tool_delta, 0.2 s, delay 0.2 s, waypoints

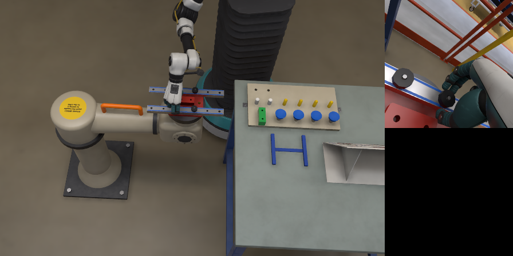R -33 1614 975, -1 100 1, -16 0 -99, 33, tips 15 23 124, 24 71 126, 7 71 125, -10 40 64, -22 39 57. Base. Camera 2524, 2 88 47, 100 -2 0

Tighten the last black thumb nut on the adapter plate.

R499501499499501414499t500500500i500500500m500499500r500500501l500500501 B500500500
